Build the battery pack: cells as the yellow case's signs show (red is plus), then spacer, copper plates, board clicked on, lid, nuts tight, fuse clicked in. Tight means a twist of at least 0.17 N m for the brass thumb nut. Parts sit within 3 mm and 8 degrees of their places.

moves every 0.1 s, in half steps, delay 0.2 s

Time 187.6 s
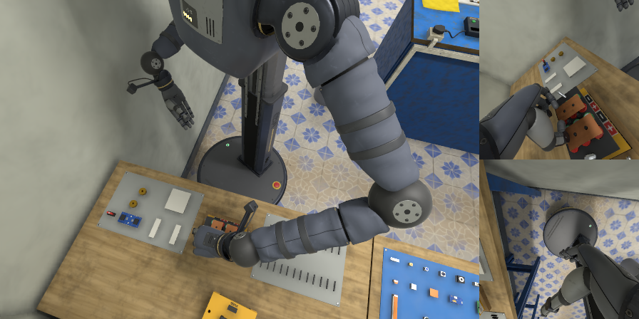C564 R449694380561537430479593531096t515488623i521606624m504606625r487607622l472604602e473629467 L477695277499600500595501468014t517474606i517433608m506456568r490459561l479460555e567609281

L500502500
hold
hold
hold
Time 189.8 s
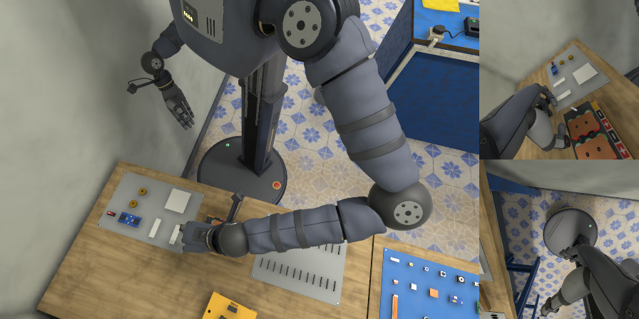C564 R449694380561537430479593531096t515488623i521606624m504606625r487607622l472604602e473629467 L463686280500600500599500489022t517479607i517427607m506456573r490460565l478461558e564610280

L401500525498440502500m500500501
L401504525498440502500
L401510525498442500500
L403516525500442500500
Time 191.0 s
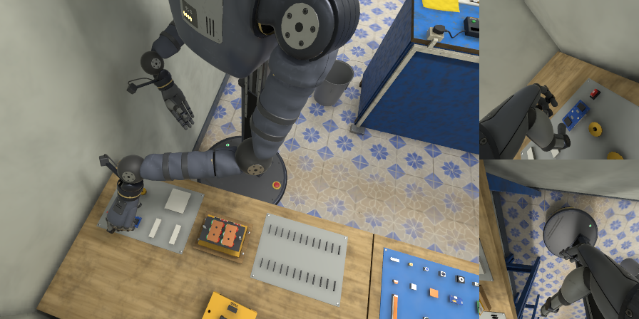C564 R448694380561537430479593531096t515488623i521606624m504606625r487607622l472604602e473629467 L409701294499600499547501588022t516479607i517427607m506456574r490460566l478460559e502643321

L500518498e488492490
L502506498500498500500e497496493
hold
L500500502
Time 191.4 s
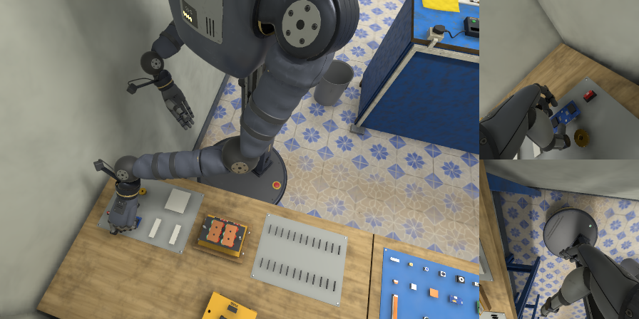C564 R449694380561537430479593531096t515488623i521606624m504606625r487607622l472604602e473629467 L408706294499600498539502592022t516479607i517427607m506456574r490460566l478460559e498641320

hold
L500502500
L500510500500504500500
L500516500500508500500e502496487
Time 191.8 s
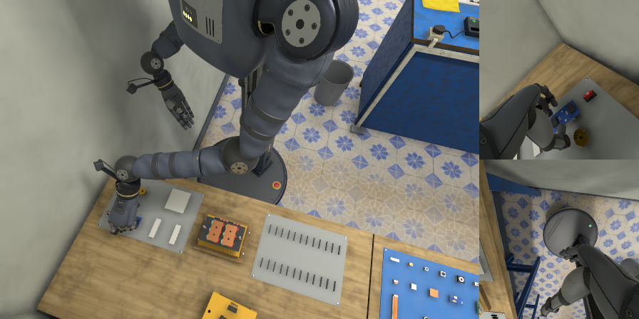C564 R449694380561537430479593531096t515488623i521606624m504606625r487607622l472604602e473629467 L408707295499600498539502592022t516479607i517427607m506456574r490460566l478460559e498641320

L500516500e499494484
L500512498e497494486
hold
hold
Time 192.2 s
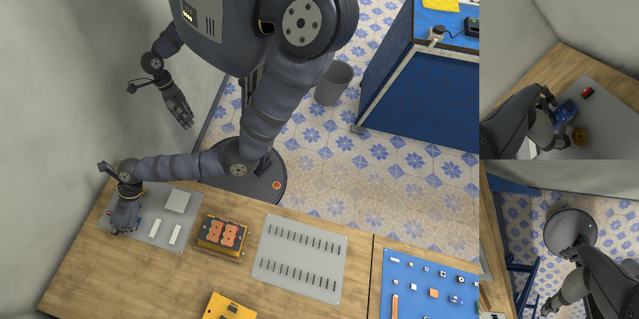C564 R449694380561537430479593531096t515488623i521606624m504606625r487607622l472604602e473629467 L408710295499600498542502591022t516479607i517427607m506456574r490460566l478460559e497640317

hold
L500500500
Lt501496500i501504501
Lt501495500
Li500505500
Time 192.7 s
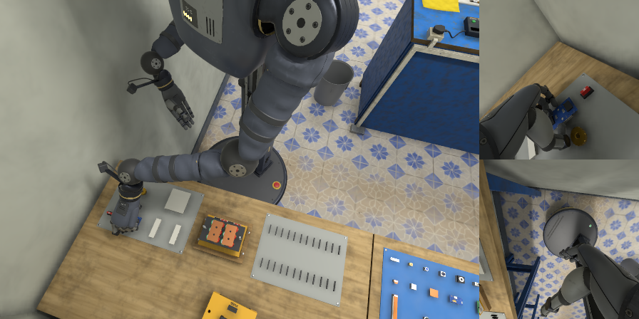C564 R449694380561537430479593531096t515488623i521606624m504606625r487607622l472604602e473629467 L408710295499600498542502591021t517478607i517428608m506456574r490460566l478460559e497640317

Lt499502500i500505500
Lt500500499i500503499
Lt500497498i501504497m500500498r500500498l501500499
Lt500494498i501506497m500500497r500500497l501500497
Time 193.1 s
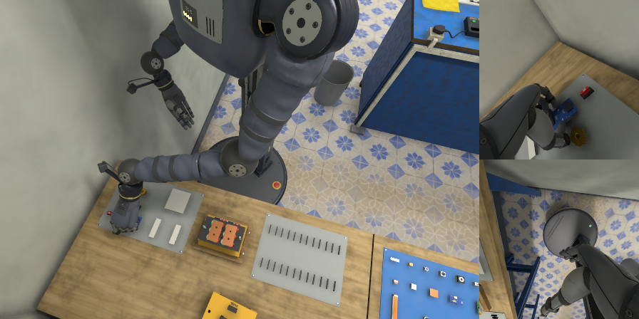C564 R449694380561537430479593531096t515488623i521606624m504606625r487607622l472604602e473629467 L408710294499600498542502591019t517478607i517432609m506456574r490460566l478460559e497640317

Lm500500497
Lt500494498i501508497m500500497r500500497l501500498
Lm500500497r500500497l500500498
Lm500500497l500500498
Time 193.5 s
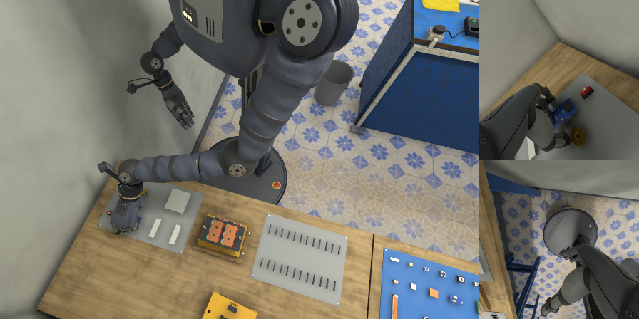C564 R449694380561537430479593531096t515488623i521606624m504606625r487607622l472604602e473629467 L408710295499600498542502591018t517477607i517431608m506456571r491460563l479460556e497640317

L500498500m500500497r500500497l500500498
L500496500
L500494500m500500497r500499497l500499498
L500490500
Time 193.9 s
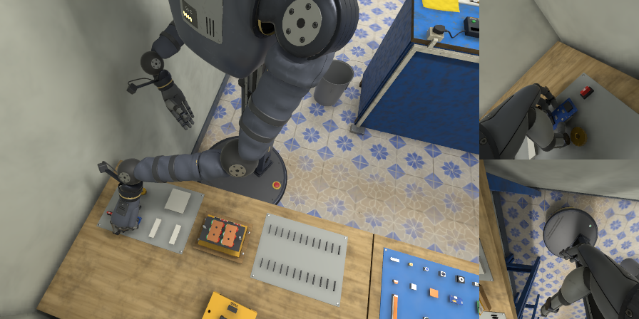C564 R449694380561537430479593531096t515488623i521606624m504606625r487607622l472604602e473629467 L408710295499600498542502591018t517477607i517431608m506456567r491460559l479460554e497640317

L500482500m500500497r499499498l500499498
L500480502t500494498i501507497m500499498r499499499
L502488500
hold
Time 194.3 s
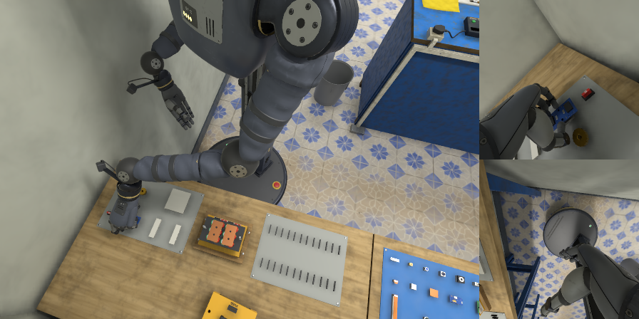C564 R449694380561537430479593531096t515488623i521606624m504606625r487607622l472604602e473629467 L408707295499600498542502591017t517476606i517432608m506456563r490459557l478459552e498640317

Lr500498499l500499499
hold
L500496502
L508472500
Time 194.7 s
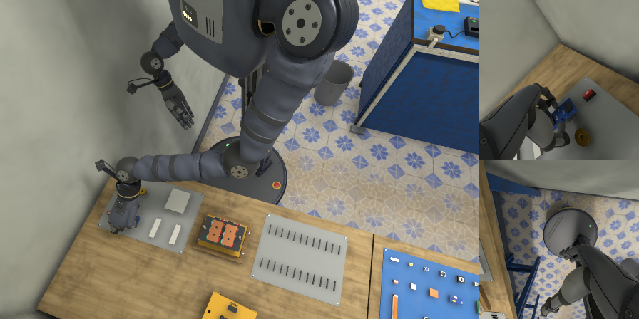C564 R449694380561537430479593531096t515488623i521606624m504606625r487607622l472604602e473629467 L408707294499600498542502591017t517476607i517432608m506455563r490457556l478458551e498640317

L520448496
L549436491
L579436487500498498500e581510468
L601444483e595508465
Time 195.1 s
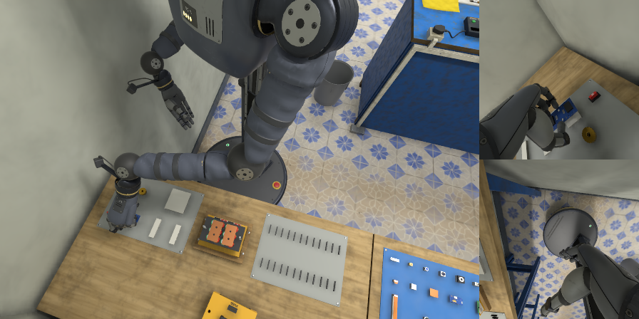C564 R448694380562537430479593531096t515488623i521606624m504606625r487607622l472604602e473629467 L413697294499600498542502591017t517476607i517432608m506455563r490457556l478458551e505642314

L608456481e602504470
L612468481500498498500e607498475
L614474480e608490477
L614482480500498498500e610482479
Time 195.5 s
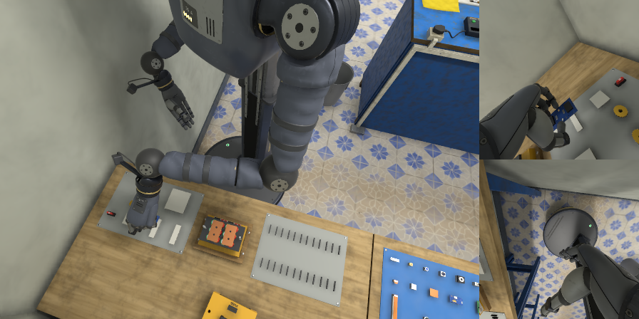C564 R449694380562537430479593531096t515488623i521606624m504606625r487607622l472604602e472629467 L435687290500600497541503591017t517476607i517432608m506455563r490457556l478458551e526643307

L616486480e610474481
L617492482499500496500e611464485
L617498482e609454485
L614506480500498498500e608446488
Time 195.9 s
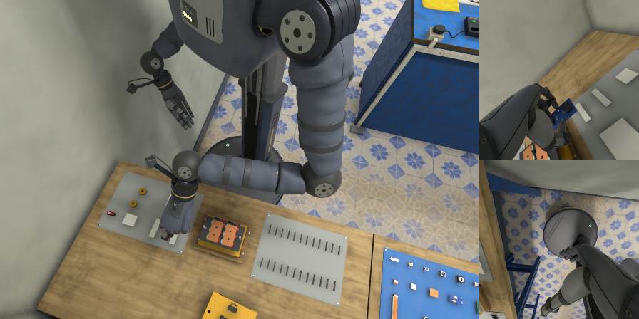C564 R449694380562537430479593531096t515488623i521606624m504606625r487607622l472604602e472629467 L460684286501600497540503591017t517476607i517432608m506455563r490457556l478458551e550637303

L606514482e598442489
L583526486498498498500e571452497
L555532491
L526526495
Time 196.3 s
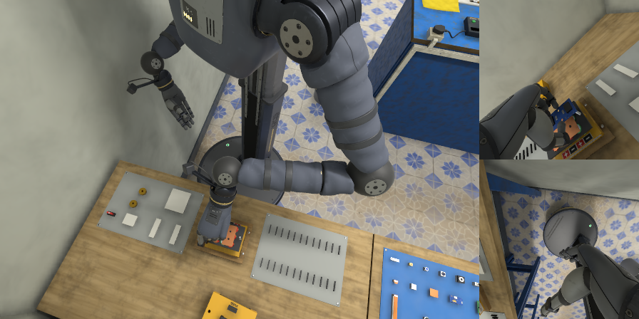C564 R449694380561537430479593531096t515488623i521606624m504606625r487607622l472604602e472629467 L482687282502600496539503592017t517476607i517432608m506455563r490457556l478458551e571626301

L508514498
L500506500
hold
hold
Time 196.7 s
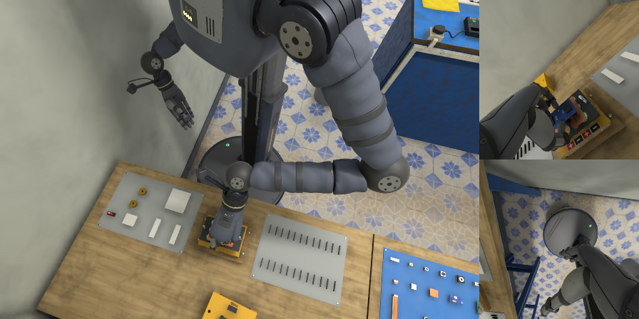C564 R449694380561537430479593531096t515488623i521606624m504606625r487607622l472604602e473629467 L485691281502600495539503592017t517476607i517432608m506455563r490457556l478458551e573624302

hold
L498504500502500498500
L496508501
L498508500500498498500
L500506500
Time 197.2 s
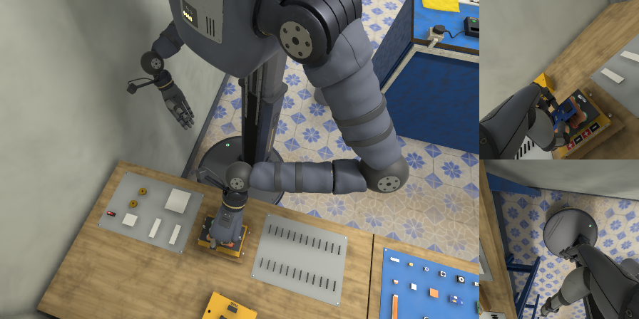C564 R449694380561537430479593531096t515488623i521606624m504606625r487607622l472604602e473629467 L485691281503600496539502592017t517476607i517432608m506455563r490457556l478458551e572625302

L500506500
L500506500
L500504500
L500504500
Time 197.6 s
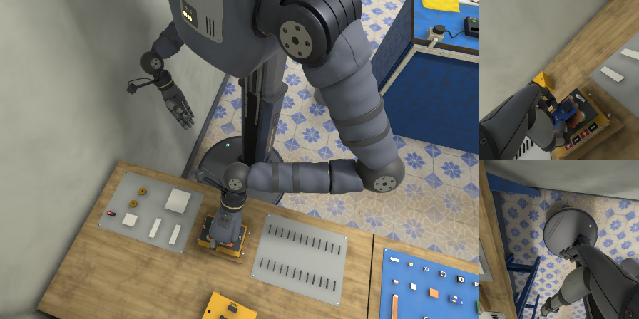C564 R449694380561537430479593531096t515488623i521606624m504606625r487607622l472604602e473629467 L485693281504600496538503592017t517476607i517432608m506455563r490457556l478458551e572626303

hold
hold
hold
L500504500i501506498m500500502r500501502l501501502
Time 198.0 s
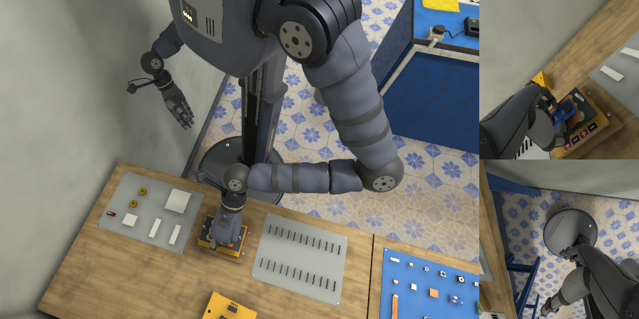C564 R449694380561537430479593531096t515488623i521606624m504606625r487607622l472604602e473629467 L485694281504600495538503592017t517476607i517432608m506455563r490457556l478458551e571626303

L500510500m500500503r500501503l501501503
L500512500m500501503r500501503
L500514500t500497499i501505499m500501503r500501503l500501502
L502518500m500501503l500501502
L502520500
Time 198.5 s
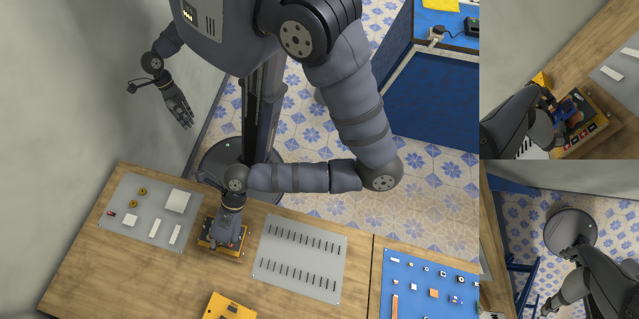C564 R449694380561537430479593531096t515488623i521606624m504606625r487607622l472604602e472629467 L484694281503600495538503592016t517475606i517432608m506456567r490459560l479459554e571626303

L502522500
L502524500
Li501506499m500500501r500500501l501500501
hold
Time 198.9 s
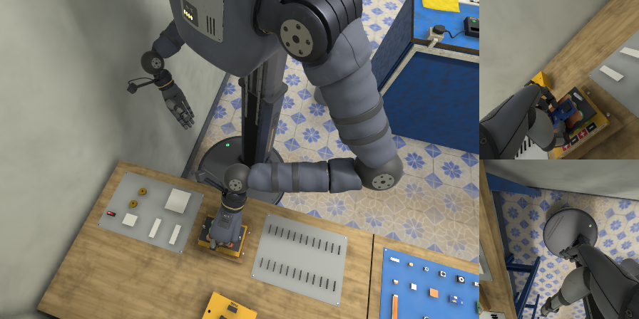C564 R449694380561537430479593531096t515488623i521606624m504606625r487607622l472604602e472629467 L484695281503600495538504592016t517475605i517431607m506457569r490459561l478460555e571627304

hold
L502512500t500499500i500503500
L500504500t500500501i500501500m500500499r500500499l500500499
L500502500t500502500i500499500
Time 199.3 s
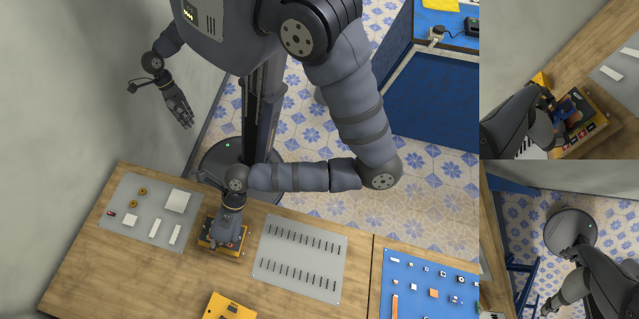C564 R449694380561537430479593531096t515488623i521606624m504606625r487607622l472604602e472629467 L484695281503600495538504592016t517475605i517431607m506457570r490459562l479460556e571627304

L500500500t500503500i500497500
L500492500t500503500
L500482500
L500470500i500498500m500500502r500500502l500500502
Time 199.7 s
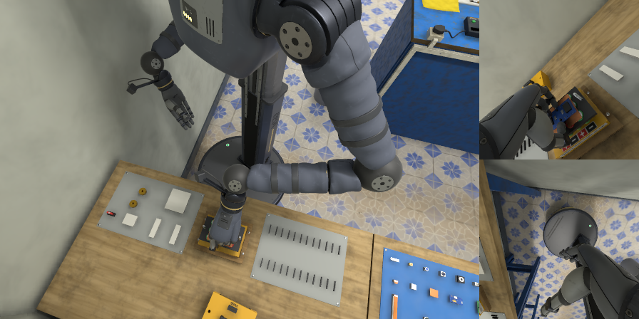C564 R449694380561537430479593531096t515488623i521606624m504606625r487607622l472604602e473629467 L484694281504600496538503592020t517478605i517429607m506457569r490459561l479460555e571627303

L500464500t500501501m500500504
L500474500m500500504r500500502
Lm500500503r500500502l500500502
L500498500
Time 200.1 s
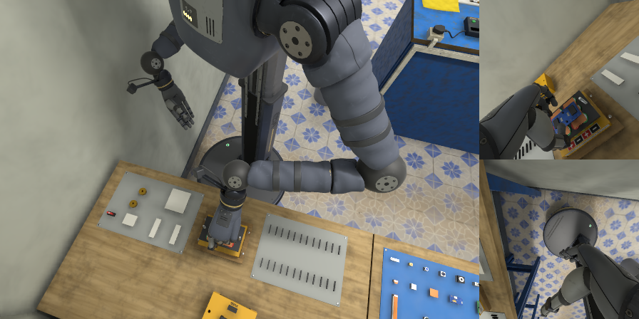C564 R449694380561537430479593531096t515488623i521606624m504606625r487607622l472604602e473629467 L484688281504600495538503592022t517479606i517427607m506457572r490459563l478460557e572625302

Lr500500502
Li499500501l500500501
Lt500502504i499497506m500500504
Lt501510513i501487515m499495523
Lt500521517i503476516m498471544r500501501
